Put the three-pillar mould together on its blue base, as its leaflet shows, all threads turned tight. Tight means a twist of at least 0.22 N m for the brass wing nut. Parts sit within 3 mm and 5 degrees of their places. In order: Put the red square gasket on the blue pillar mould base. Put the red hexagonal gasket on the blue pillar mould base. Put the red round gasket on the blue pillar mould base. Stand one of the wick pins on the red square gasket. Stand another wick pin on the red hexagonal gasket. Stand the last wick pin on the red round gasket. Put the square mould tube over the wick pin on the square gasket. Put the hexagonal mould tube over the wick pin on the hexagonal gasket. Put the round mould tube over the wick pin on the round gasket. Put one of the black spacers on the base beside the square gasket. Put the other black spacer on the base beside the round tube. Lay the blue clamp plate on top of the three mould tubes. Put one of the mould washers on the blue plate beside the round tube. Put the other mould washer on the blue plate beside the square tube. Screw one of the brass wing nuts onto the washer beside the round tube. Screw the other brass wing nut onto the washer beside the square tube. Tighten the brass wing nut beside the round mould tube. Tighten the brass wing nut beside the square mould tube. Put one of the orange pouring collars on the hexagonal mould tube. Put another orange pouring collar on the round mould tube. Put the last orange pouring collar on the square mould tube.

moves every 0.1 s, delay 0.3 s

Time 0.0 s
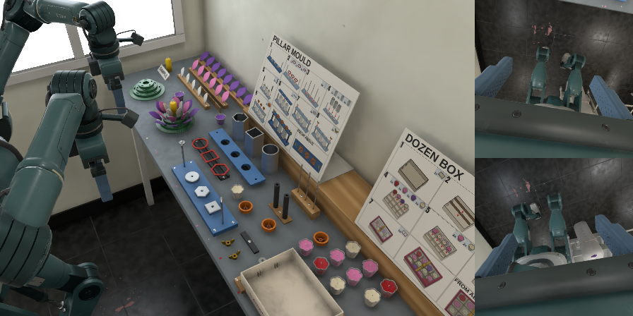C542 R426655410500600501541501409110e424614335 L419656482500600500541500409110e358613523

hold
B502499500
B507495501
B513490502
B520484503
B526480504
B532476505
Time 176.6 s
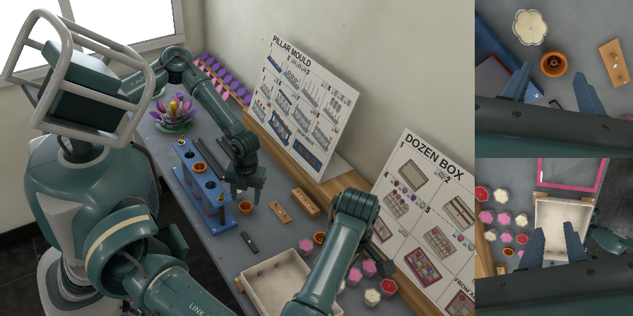C542 R548693374500600500434500425028e508652312 L501740471500600501596500472058e453651518

L500504500
hold
L500500500499500500500
L500500500499500500460
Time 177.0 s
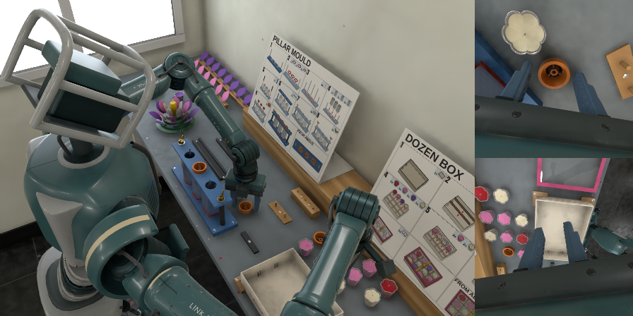C542 R548693374500600500434500425028e508652312 L501747471500600501596500472058e454655518

L500500500500500500460
L500500500500500500460
L500500500500500500460
L500500500500500500490
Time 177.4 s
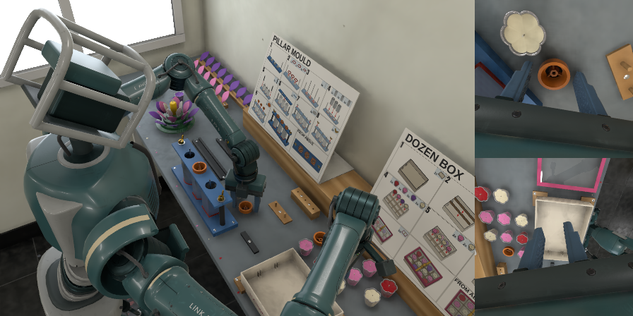C542 R548693374500600500434500425028e508652312 L501747471500600500596500472054e454656518

L500500500500500500490
L500500500500500500490
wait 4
L500493500
L500484500
L500470500
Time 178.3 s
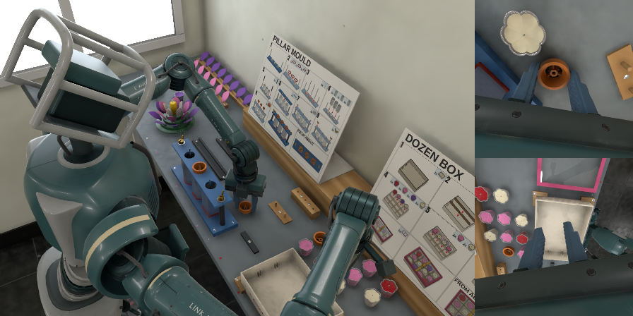C542 R548693374500600500434500425028e508652312 L501747471500600500596500472041e454656518

L499458501
L495449504e485469506
L490445510
L481446520
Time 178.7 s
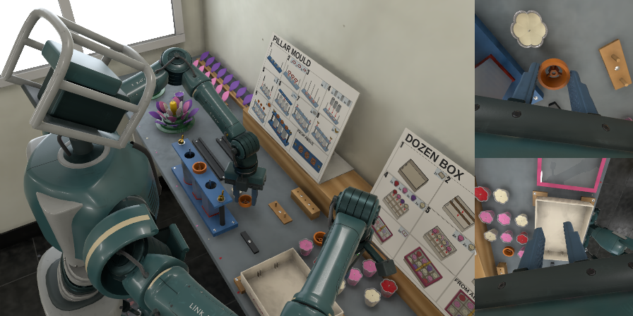C542 R548693374500600500434500425028e508652312 L501738471500600500596500472041e452652519

L472452529
L463465539
L458478544
L460490542e446501522
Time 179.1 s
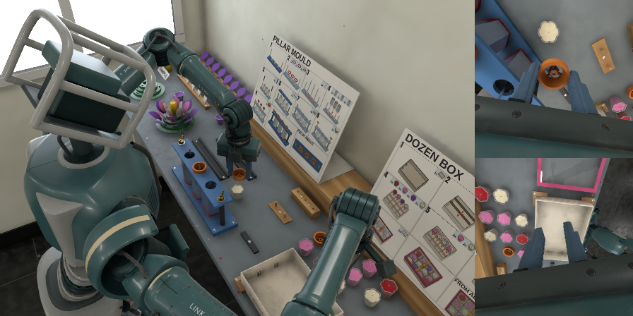C542 R548693374500600500434500425028e508652312 L495715477501600500596499472041e443640524

L466498535501500501500
L476501524
L486501515
L494501508
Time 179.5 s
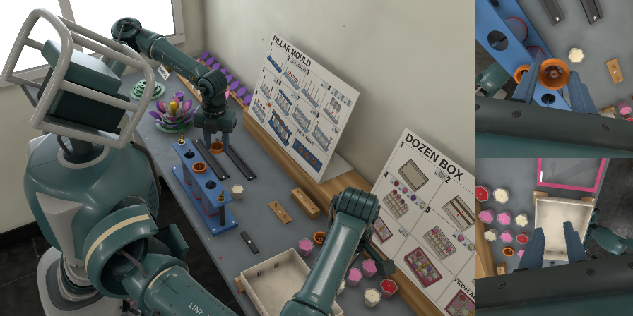C542 R548693374500600500434500425028e508652312 L479706495501600500596499472041e419637535

hold
hold
L500500500
L499500500
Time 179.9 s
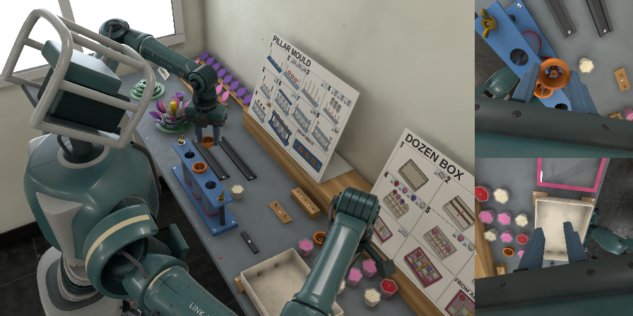C542 R548693374500600500434500425028e508652312 L473706500500600501596500472041e410639538

L496500500
L492500500
L484500501
L477500501
L474500501
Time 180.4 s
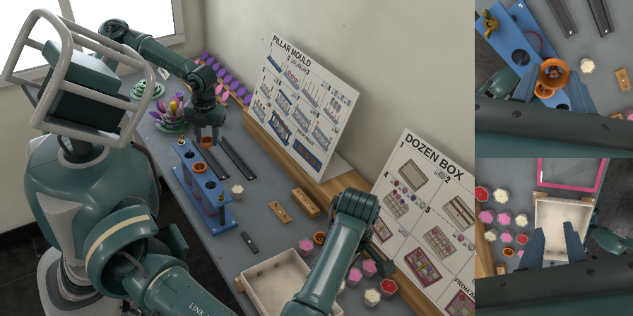C542 R548693374500600500434500425028e508652312 L472706500500600501596500472041e409639538

L476500501
L483501501
L490503501
L495507501
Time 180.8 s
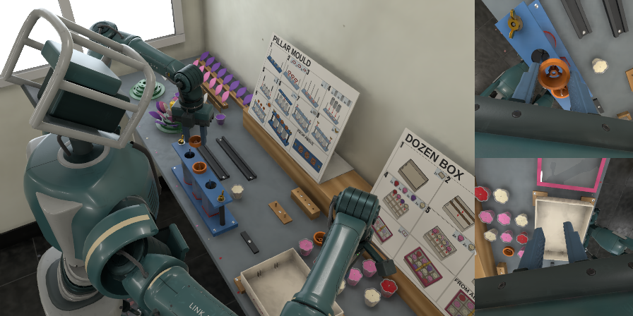C542 R548693374500600500434500425028e508652312 L463706501500600501596500472041e401642540

L498510500e500501500
L500510500e502500500
L500509500e502501500
L499510500
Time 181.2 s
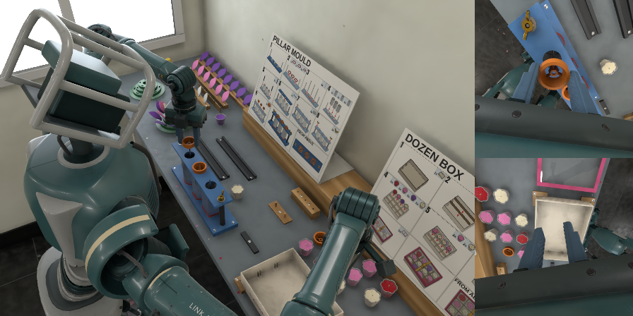C542 R548693374500600500434500425028e508652312 L459708501500600501596500472041e396644541

L499510500
L499510500
L499510500
L499508501
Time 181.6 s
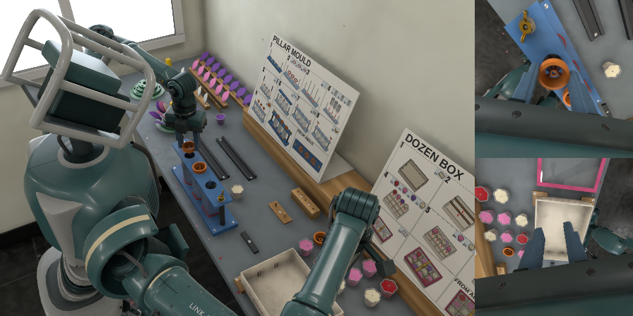C542 R548693374500600500434500425028e508652312 L458713501500600501596500472041e396644541

L500507500
L500507500
L500507500
L500506500
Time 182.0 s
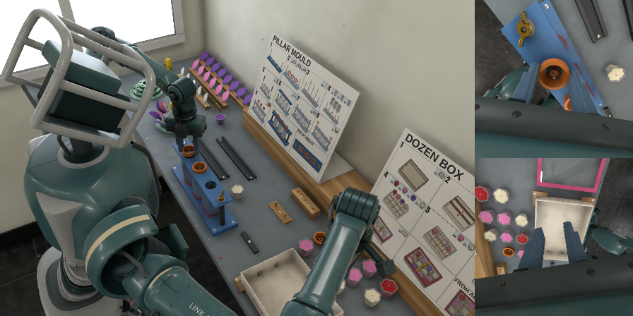C542 R548693374500600500434500425028e508652312 L458716501500600501596500472041e396646541

L500505500
hold
hold
L500502500500500500510
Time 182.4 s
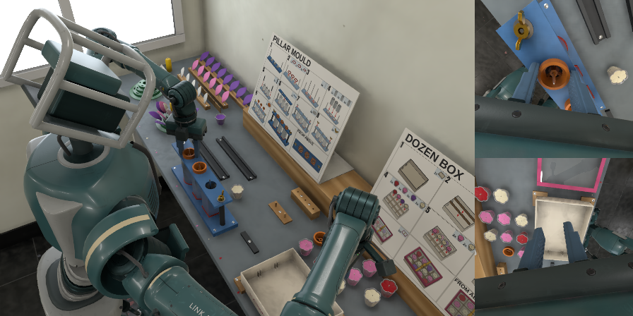C542 R548693374500600500434500425028e508652312 L458719501500600501596500472041e397647541

L500502500500500500508
hold
hold
hold
hold
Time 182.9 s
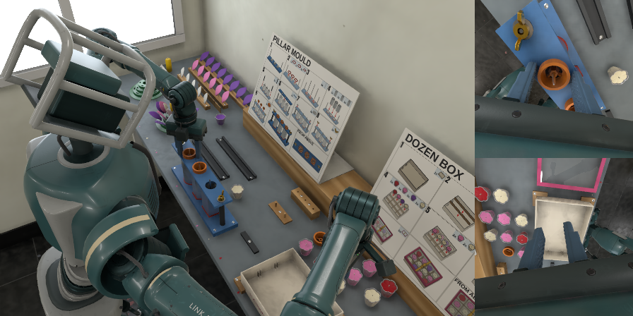C542 R548693374500600500434500425028e508652312 L458719501500600501596500472048e397647541

R500500507500503500500 L500494500
R501500515500507500506 L500484501
R503500527500513500500e513488518 L499469507500498500500
R504500540500519500511e519483529 L499457515500495500500
R504502554500526499500e523480540 L497451528500492500500
R505508563500530499507 L496453542500488500500
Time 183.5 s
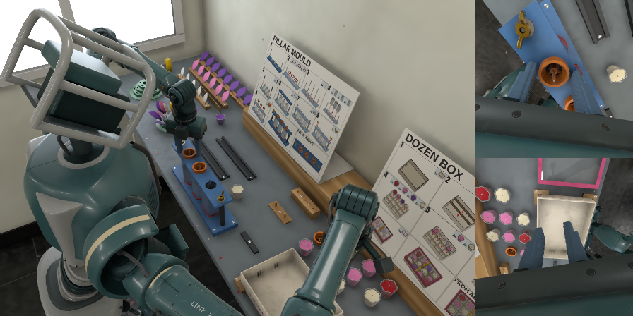C542 R548693376500600500432500427028e509651314 L458718501500600501596500472049e396646541

R505517567501532500500 L495465555500483500500
R505528568501533500506 L494478563500481501500e481505498
R506538567500533500500 L494491560500482501500
R506544565500532499505 L495500551500485500500
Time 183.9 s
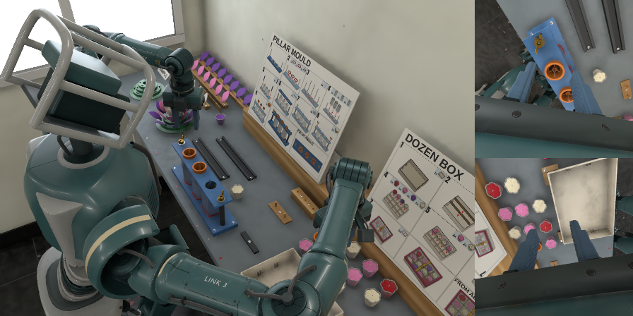C542 R550694398501600500410500457047e519643330 L457697513500600501599500483049e387645540

R505547555501527499500 L496508536501489500500
R503546544501521499500 L498510522501493500500
R502543528501514499500 L500507510
R502539516501508500500
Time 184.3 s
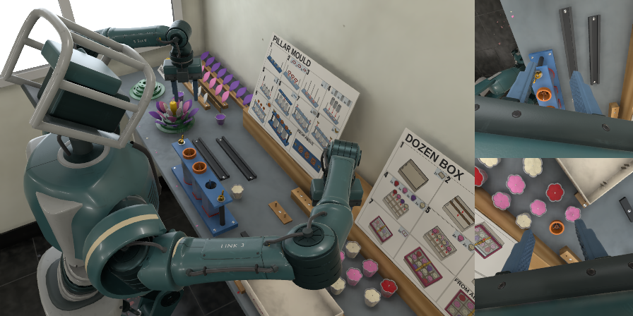C542 R553709427500600500400500504058e527645357 L455691537500600500600500509049e381648540

R502528506e500510509
R501517501e500505503
R500507500500500499500
hold
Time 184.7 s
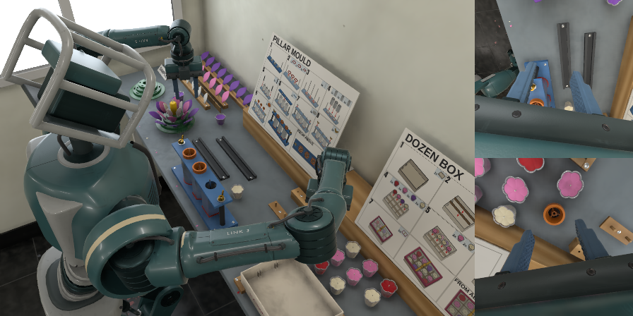C542 R554727441500600500404500527058e529654372 L454694543500600500599500515049e380649540

hold
hold
R501504499
R501510499
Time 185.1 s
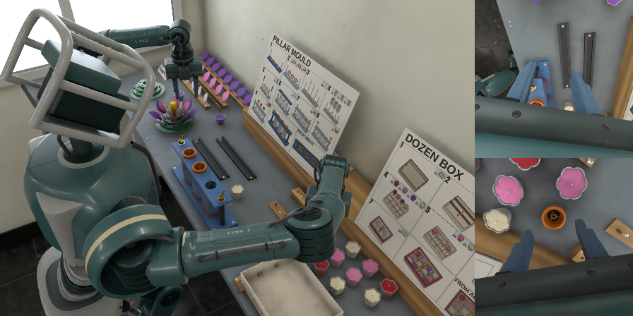C542 R554732441500600500404500528058e529655373 L454694543500600500599500515049e380649540

R500518499501500500500
R499524500
R500523500
R500520500
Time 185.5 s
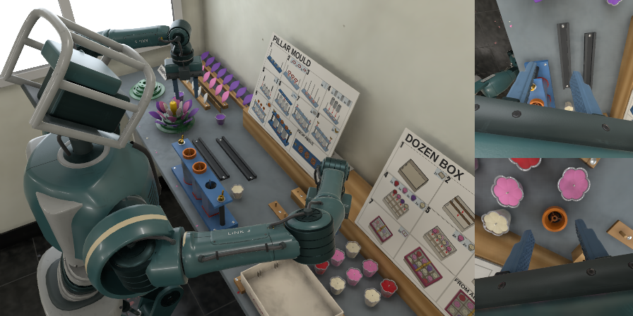C542 R554735441500600501404500527058e529656373 L454694543500600500599500515049e380649540

R500514500
R500509500
hold
hold
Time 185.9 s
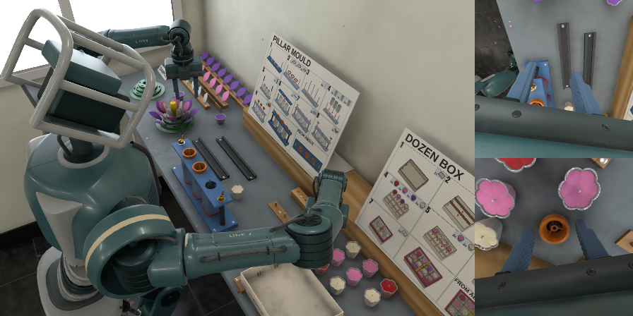C542 R554744441500600501404500527058e530661374 L454694543500600500599500515049e380649540

R500500500500500500460
R500500500500500500460
R500500500500500500460
R499500500500500500460
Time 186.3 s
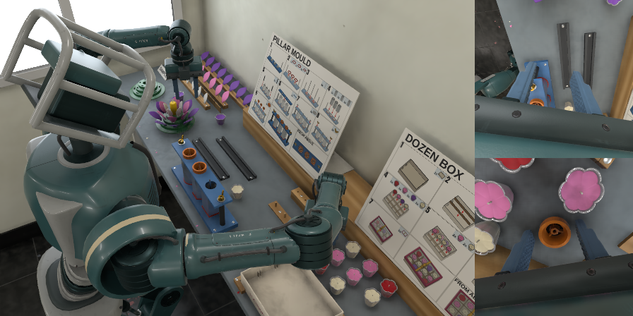C542 R554745441500600501404500527058e530663375 L454694543500600500599500515049e380649540

R499500500500500500490
R500500500500500500490
R501500500500500500490
hold
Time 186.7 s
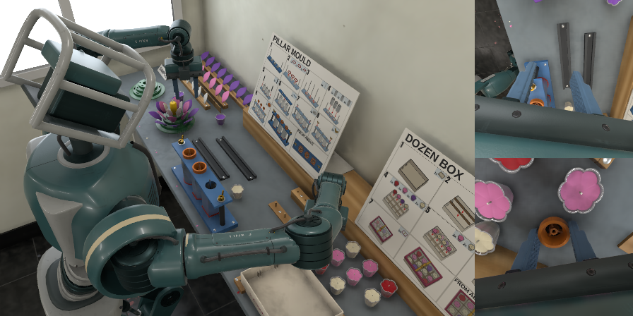C542 R554745441500600501404500527040e530663375 L454694543500600500599500515049e380649540

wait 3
R500494500
R499485500
R494471502
R487459504
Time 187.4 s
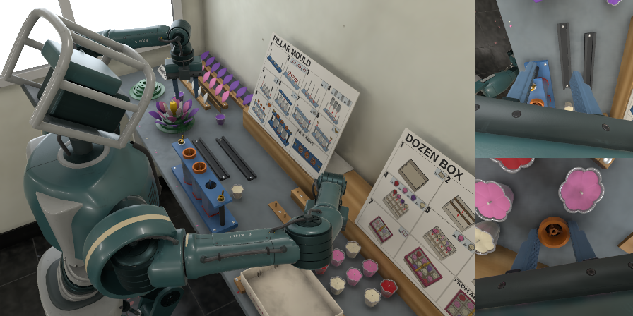C542 R554745441500600501404500527040e530663375 L454694543500600500599500515049e380649540

R475449508
R463445511e495465497
R451444515
R441445518
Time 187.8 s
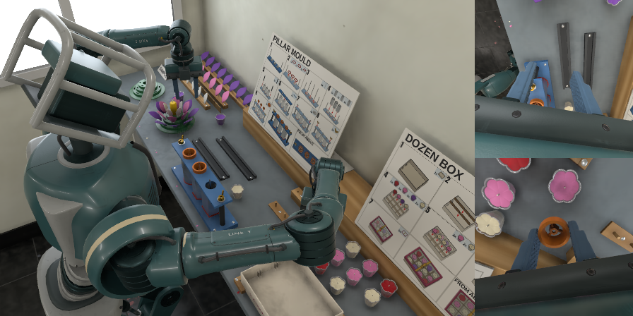C542 R550731442501600502404500528040e529656372 L454694543500600500599500515049e380649540

R436453519
R435462520
R435476520
R438490519
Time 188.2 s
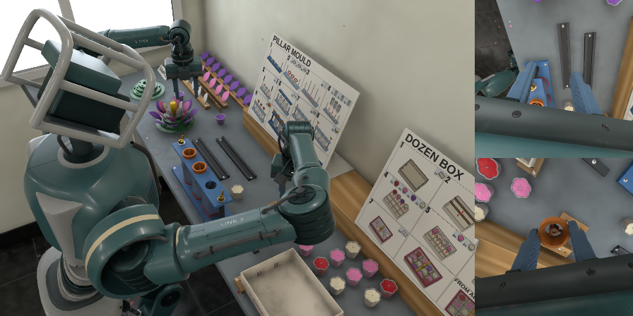C542 R528708449501600502404500528040e527642373 L454694543500600500599500515049e380649540

R446503517e487490530
R455511514
R470514510
R482512506
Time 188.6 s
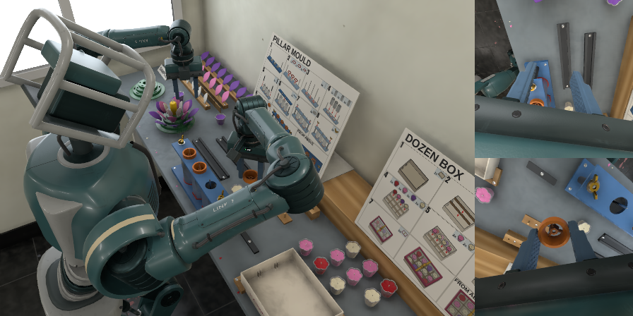C542 R504700456501600501404500528040e522633384 L454694543500600500599500515049e380649540

R492507502
hold
R500501500
hold
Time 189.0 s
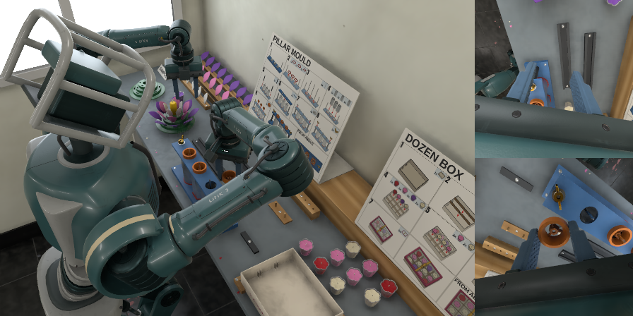C542 R490705461500600501404500528040e518632393 L454694543499600500599500515049e380649540

hold
hold
R496500502
R492500504
R485499507
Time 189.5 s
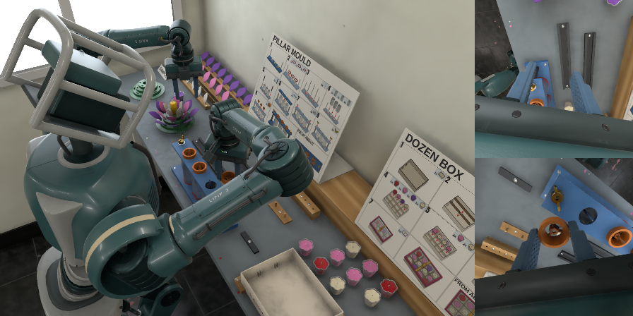C542 R489705461500600501404499528040e518633393 L454694543500600500599500515049e380649540

R479499509
R476500511
R477500511
R483501508500500500500
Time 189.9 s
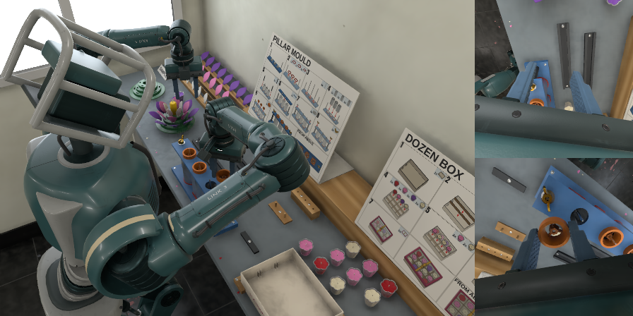C542 R485705463500600501404499528040e517632396 L454694543500600500599500515049e380649540

R490502505
R496506502
R499510500
R500511500
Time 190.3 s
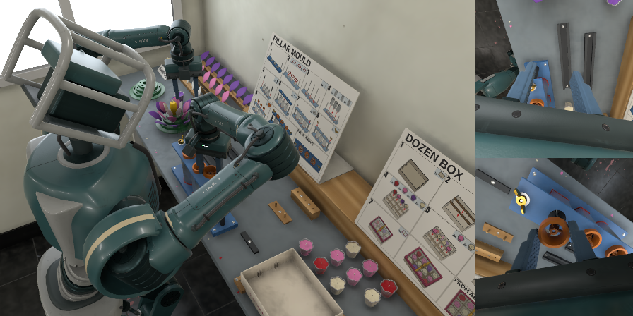C542 R477705467500600501404500528040e513632403 L454694543500600500599500515049e380649540

R500509501
R500509501
R500510502
R501510502
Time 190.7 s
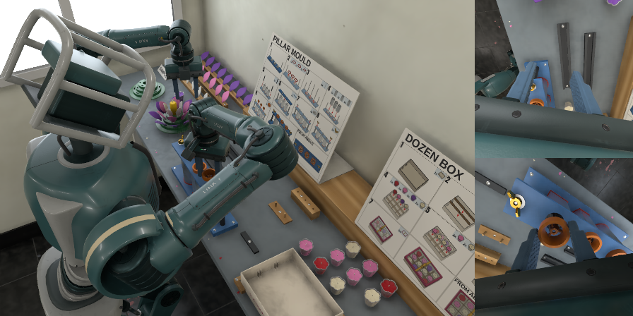C542 R476709468500600501404500528040e512634405 L454694543500600500599500515049e380649540

R501509501
R500509501
R500508501
R500507500
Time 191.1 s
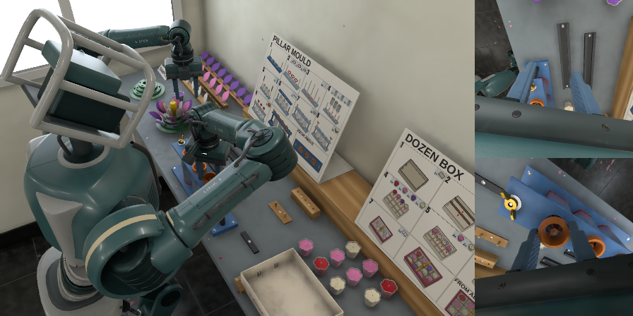C542 R476713468500600501404500528040e513636406 L454694543500600500599500515049e380649540

R500507500
R500506500
R500504500
R500502500
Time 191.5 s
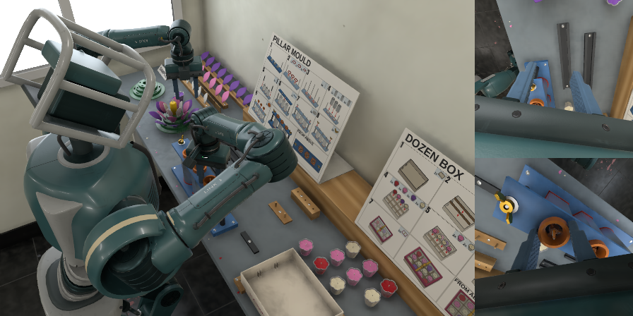C542 R476717469500600501404500528040e513637407 L454694543500600500599500515049e380649540

hold
hold
R500501500499500500510
R500501500499500500508
hold
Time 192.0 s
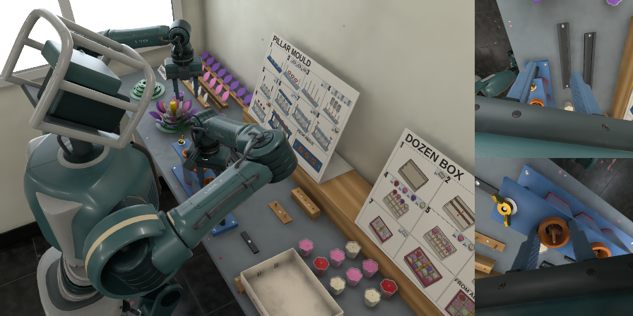C542 R476718469500600501404500528040e513638407 L454694543500600500599500515049e380649540

hold
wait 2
R500494500
R500487500
R501474498
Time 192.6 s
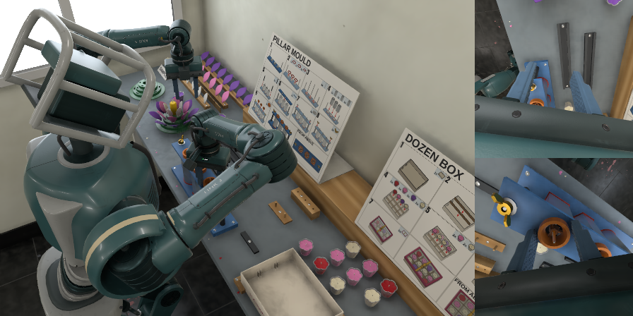C542 R476718469500600500404500528048e513639408 L454694543500600500599500515049e380649540

R504464494
R511455487
R518452479
R526458469
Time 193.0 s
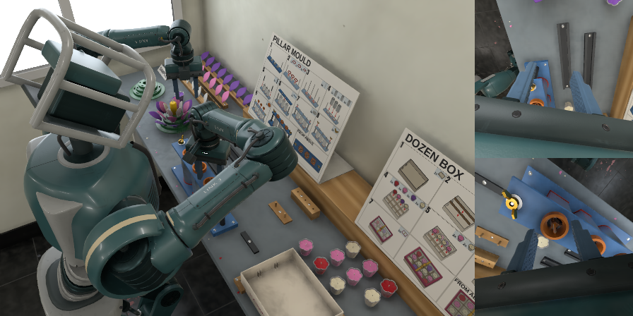C542 R476710468500600500404500527048e513636406 L454694543500600500599500515049e380649540

R531468462500500500500e513486450
R530481463
R525492468
R518498478
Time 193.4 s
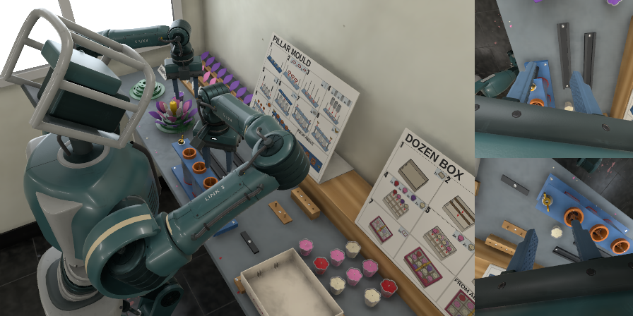C542 R485692457500600501404500528048e516628392 L454694543500600500599500515049e380649540

R511500487
R505501494
hold
hold
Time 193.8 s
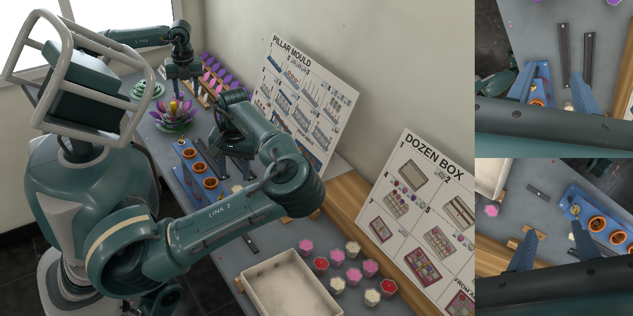C542 R494688446500600501404499528048e520626375 L454694543500600500599500515049e380649540

R500500500
hold
hold
hold
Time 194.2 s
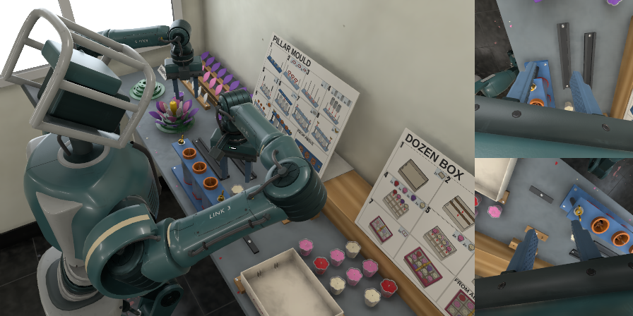C542 R495688445500600501404500528048e521627374 L454694543500600500599500515049e380649540

hold
hold
hold
hold
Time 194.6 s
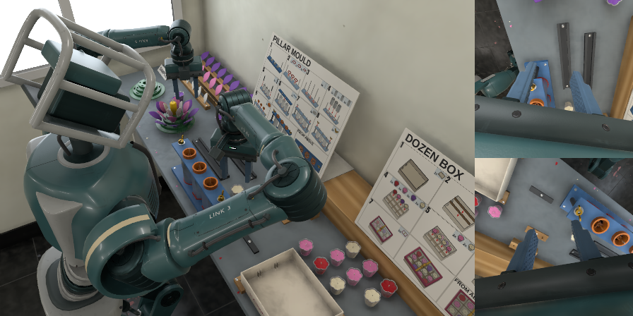C542 R495688445500600501404500528048e520627374 L454694543500600500599500515049e380649540

done
